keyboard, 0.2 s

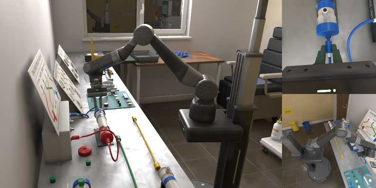R -228 585 1279, 14 87 -48, -96 0 -27, 16. Base. Camera 663, 1 36 93, 100 -3 0

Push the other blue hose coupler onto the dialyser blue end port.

> d1 s5 x16 B 0 0 -0.1
